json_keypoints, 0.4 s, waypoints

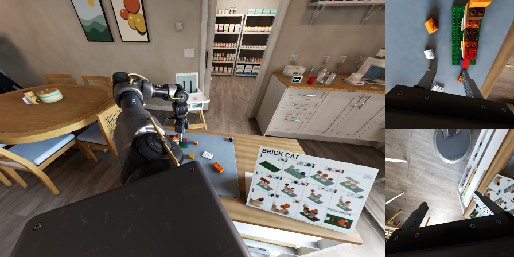R 364 -129 370, 0 0 -100, 0 100 0, 110. L 258 671 134, 0 0 -100, 56 83 0, 60. Base. Head 67 39. Camera 83 79 690, 30 72 -63, 92 -39 0
{"right": {"points": [364.2, -129.3, 489.6, 364.2, -194.4, 369.6, 364.2, -64.4, 369.6]}, "left": {"points": [258.2, 670.6, 254.4, 280.7, 704.1, 134.6, 236.1, 638.2, 134.2]}, "base": [0.0, 0.0, 0.000], "head": [1.171, 0.679]}

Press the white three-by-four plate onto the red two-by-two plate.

{"right": {"points": [364.4, -129.4, 489.4, 364.4, -194.4, 369.4, 364.3, -64.4, 369.5]}, "left": {"points": [371.6, 567.3, 190.8, 403.1, 592.4, 70.9, 341.4, 542.1, 70.6]}, "base": [-0.1, 0.0, 0.000]}
